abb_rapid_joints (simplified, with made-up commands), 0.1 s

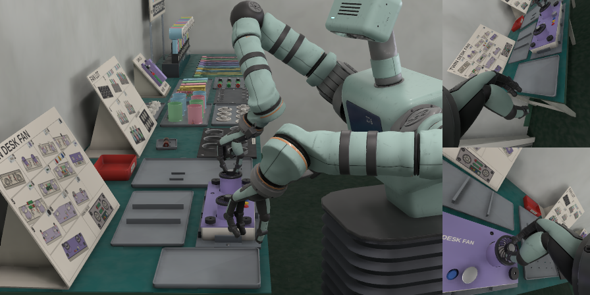R joints 139 51 -119 135 -127 95 -59, 430 -153 98, 0 0 -100, 70 -71 0, 9, tips 12 24 104, 14 53 105, 5 38 53. L joints 73 98 -55 108 137 -64 -15, 507 319 137, 0 0 -100, -58 82 0, 31, tips 13 -18 104, 20 -61 106, 5 -62 105. Torso joints 152. Base. Camera 781 1331 618, -21 -93 -29, -98 22 -1
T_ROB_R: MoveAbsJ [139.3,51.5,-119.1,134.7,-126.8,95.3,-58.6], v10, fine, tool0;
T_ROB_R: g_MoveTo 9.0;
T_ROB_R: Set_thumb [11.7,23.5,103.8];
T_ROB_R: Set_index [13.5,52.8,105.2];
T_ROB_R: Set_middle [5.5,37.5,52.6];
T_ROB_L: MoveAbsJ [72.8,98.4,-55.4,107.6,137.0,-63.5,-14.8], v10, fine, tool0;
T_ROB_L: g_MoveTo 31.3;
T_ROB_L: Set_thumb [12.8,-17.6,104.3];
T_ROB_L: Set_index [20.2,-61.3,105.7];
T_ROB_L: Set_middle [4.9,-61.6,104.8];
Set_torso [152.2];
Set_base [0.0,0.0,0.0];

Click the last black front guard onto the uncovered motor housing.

T_ROB_R: MoveAbsJ [139.5,51.7,-119.0,134.6,-126.6,95.3,-59.0], v30, fine, tool0;
T_ROB_R: g_MoveTo 0.0;
T_ROB_R: Set_thumb [13.7,33.5,101.8];
T_ROB_R: Set_index [14.7,42.2,102.2];
T_ROB_R: Set_middle [5.5,37.5,52.5];
T_ROB_L: MoveAbsJ [72.7,98.4,-55.5,107.5,137.0,-63.5,-14.9], v10, fine, tool0;
T_ROB_L: Set_thumb [12.8,-17.3,104.3];
T_ROB_L: Set_index [20.2,-61.4,105.7];
T_ROB_L: Set_middle [5.6,-62.5,104.8];
